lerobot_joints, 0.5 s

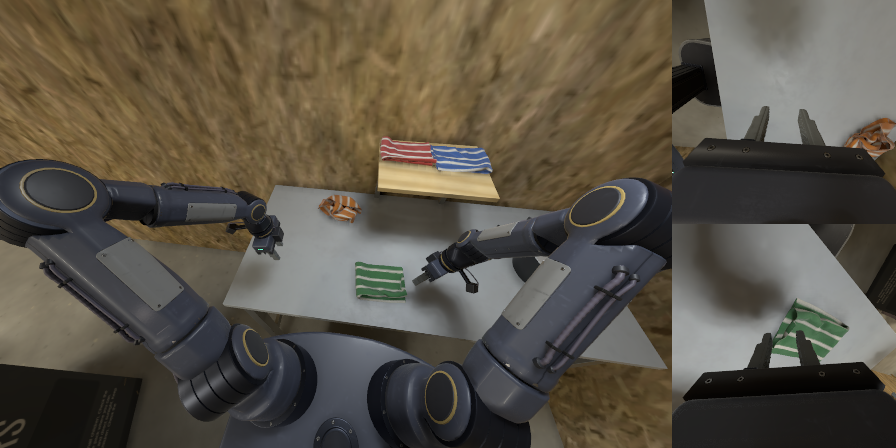R joints 11 38 -9 111 11 34 -64, 398 -226 85, -5 37 -93, -59 74 33, 34. L joints 38 29 34 117 -44 43 -60, 405 256 151, 6 -12 -99, 100 9 5, 41. Torso joints 584. Base. Head 8 52. Camera 47 11 791, 61 9 -79, 14 -99 0
{"right_j1.pos": 10.8, "right_j2.pos": 38.4, "right_j3.pos": -9.3, "right_j4.pos": 111.5, "right_j5.pos": 11.2, "right_j6.pos": 34.3, "right_j7.pos": -64.4, "right_grip.pos": 31, "left_j1.pos": 38.4, "left_j2.pos": 28.6, "left_j3.pos": 34.0, "left_j4.pos": 116.6, "left_j5.pos": -44.3, "left_j6.pos": 42.5, "left_j7.pos": -60.1, "left_grip.pos": 38, "t1.pos": 583.9, "forward.pos": 0.0, "left.pos": 0.0, "turn_left.pos": 0.0, "pan.pos": 8.0, "tilt.pos": 52.0}

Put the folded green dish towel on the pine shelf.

{"right_j1.pos": 5.0, "right_j2.pos": 37.0, "right_j3.pos": -9.0, "right_j4.pos": 116.4, "right_j5.pos": 2.3, "right_j6.pos": 29.0, "right_j7.pos": -69.8, "right_grip.pos": 35, "left_j1.pos": 18.9, "left_j2.pos": 33.9, "left_j3.pos": 28.6, "left_j4.pos": 122.2, "left_j5.pos": -53.4, "left_j6.pos": 37.4, "left_j7.pos": -35.3, "left_grip.pos": 41, "t1.pos": 583.9, "forward.pos": 0.0, "left.pos": 0.1, "turn_left.pos": 0.0, "pan.pos": 7.9, "tilt.pos": 51.9}
